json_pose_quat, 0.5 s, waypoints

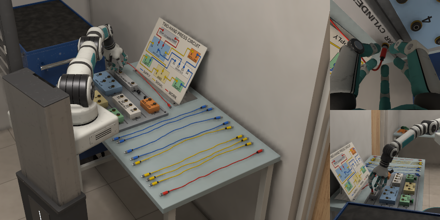R 691 548 95, 37 9 -92, 18 97 17, 36, tips 0 -27 147, 24 -8 146, 15 21 147, -16 21 146, -26 -5 146. Base. Camera -756 -1280 1346, 58 59 -55, 71 -70 0
{"arm": {"position": [0.691, 0.548, 0.095], "rotation": [0.183, 0.104, 0.975, 0.065], "gripper": 0.036, "thumb": [0.000, -0.027, 0.147], "index": [0.024, -0.008, 0.146], "middle": [0.015, 0.021, 0.147], "ring": [-0.016, 0.021, 0.146], "little": [-0.026, -0.005, 0.146]}, "base": [0.000, 0.000, 0.000]}

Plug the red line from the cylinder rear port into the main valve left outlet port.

{"arm": {"position": [0.693, 0.548, 0.096], "rotation": [0.183, 0.104, 0.975, 0.066], "gripper": 0.042, "thumb": [0.000, -0.028, 0.147], "index": [0.027, -0.009, 0.146], "middle": [0.017, 0.023, 0.147], "ring": [-0.017, 0.024, 0.146], "little": [-0.028, -0.010, 0.146]}}
